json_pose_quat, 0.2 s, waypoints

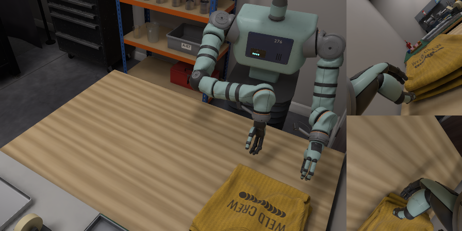R 537 53 97, 83 -15 -54, -44 43 -79, 32, tips 12 17 105, 18 62 105, 3 62 105. L 583 246 104, 40 -7 -91, -91 -9 -39, 33, tips 13 -17 105, 18 -62 105, 3 -62 105. Base. Camera 1372 104 923, -70 -30 -65, -40 92 1
{"right": {"position": [0.537, 0.053, 0.097], "rotation": [0.367, -0.437, 0.761, -0.308], "gripper": 0.032, "thumb": [0.012, 0.017, 0.105], "index": [0.018, 0.062, 0.105], "middle": [0.003, 0.062, 0.105]}, "left": {"position": [0.583, 0.246, 0.104], "rotation": [0.112, -0.718, 0.664, -0.175], "gripper": 0.033, "thumb": [0.013, -0.017, 0.105], "index": [0.018, -0.062, 0.105], "middle": [0.003, -0.062, 0.105]}, "base": [0.000, 0.000, 0.000]}

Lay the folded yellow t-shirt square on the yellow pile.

{"right": {"position": [0.536, 0.053, 0.100], "rotation": [0.366, -0.437, 0.761, -0.308], "index": [0.018, 0.062, 0.106]}, "left": {"position": [0.582, 0.245, 0.107], "rotation": [0.112, -0.718, 0.664, -0.174], "index": [0.017, -0.062, 0.106]}}
